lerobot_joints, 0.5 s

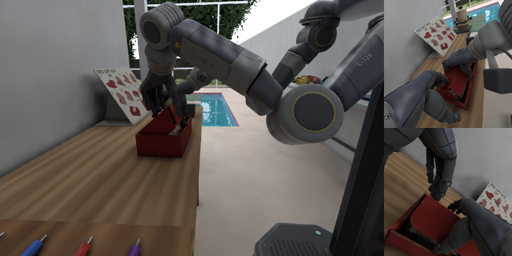R joints -7 41 -30 83 -10 -78 37, 611 -15 885, 22 -1 -98, 98 -3 22, 93, tips 16 -7 124, 21 102 125, 4 102 125, -13 102 122, -28 102 104. L joints 18 59 -31 68 61 -91 -19, 585 90 939, -20 -19 -96, -68 73 0, 79, tips 15 0 125, 20 -95 125, 4 -93 125, -12 -94 122, -27 -93 108. Torso joints 526. Base. Camera 462 631 1064, 10 -94 -32, -99 -10 -1
{"right_j1.pos": -6.8, "right_j2.pos": 40.5, "right_j3.pos": -29.5, "right_j4.pos": 82.8, "right_j5.pos": -10.0, "right_j6.pos": -78.4, "right_j7.pos": 37.1, "right_grip.pos": 97, "right_thumb_x.pos": 15.5, "right_thumb_y.pos": -6.7, "right_thumb_z.pos": 124.2, "right_index_x.pos": 21.0, "right_index_y.pos": 101.5, "right_index_z.pos": 125.3, "right_middle_x.pos": 4.1, "right_middle_y.pos": 101.7, "right_middle_z.pos": 125.1, "right_ring_x.pos": -12.6, "right_ring_y.pos": 101.8, "right_ring_z.pos": 121.5, "right_little_x.pos": -27.8, "right_little_y.pos": 101.5, "right_little_z.pos": 103.9, "left_j1.pos": 18.2, "left_j2.pos": 58.7, "left_j3.pos": -31.2, "left_j4.pos": 67.6, "left_j5.pos": 60.7, "left_j6.pos": -90.9, "left_j7.pos": -18.6, "left_grip.pos": 82, "left_thumb_x.pos": 15.2, "left_thumb_y.pos": -0.4, "left_thumb_z.pos": 124.6, "left_index_x.pos": 20.4, "left_index_y.pos": -94.8, "left_index_z.pos": 125.2, "left_middle_x.pos": 4.4, "left_middle_y.pos": -93.4, "left_middle_z.pos": 125.4, "left_ring_x.pos": -12.2, "left_ring_y.pos": -94.1, "left_ring_z.pos": 121.9, "left_little_x.pos": -27.4, "left_little_y.pos": -93.3, "left_little_z.pos": 107.7, "t1.pos": 526.3, "forward.pos": 0.0, "left.pos": 0.0, "turn_left.pos": 0.0}

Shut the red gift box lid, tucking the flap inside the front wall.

{"right_j1.pos": -6.9, "right_j2.pos": 40.7, "right_j3.pos": -29.5, "right_j4.pos": 82.7, "right_j5.pos": -10.0, "right_j6.pos": -78.3, "right_j7.pos": 37.1, "right_grip.pos": 83, "right_thumb_x.pos": 15.3, "right_thumb_y.pos": -3.1, "right_thumb_z.pos": 125.4, "right_index_x.pos": 21.0, "right_index_y.pos": 100.3, "right_index_z.pos": 125.4, "right_middle_x.pos": 4.1, "right_middle_y.pos": 101.1, "right_middle_z.pos": 125.9, "right_ring_x.pos": -12.6, "right_ring_y.pos": 101.8, "right_ring_z.pos": 121.5, "right_little_x.pos": -27.8, "right_little_y.pos": 101.4, "right_little_z.pos": 104.2, "left_j1.pos": 20.0, "left_j2.pos": 52.8, "left_j3.pos": -32.3, "left_j4.pos": 72.4, "left_j5.pos": 59.1, "left_j6.pos": -90.3, "left_j7.pos": -19.1, "left_grip.pos": 81, "left_thumb_x.pos": 15.5, "left_thumb_y.pos": 0.3, "left_thumb_z.pos": 124.5, "left_index_x.pos": 20.9, "left_index_y.pos": -93.1, "left_index_z.pos": 125.6, "left_middle_x.pos": 4.4, "left_middle_y.pos": -93.6, "left_middle_z.pos": 125.4, "left_ring_x.pos": -12.2, "left_ring_y.pos": -94.3, "left_ring_z.pos": 121.9, "left_little_x.pos": -28.2, "left_little_y.pos": -93.8, "left_little_z.pos": 107.5, "t1.pos": 526.4, "forward.pos": 0.1, "left.pos": 0.1, "turn_left.pos": 0.0}
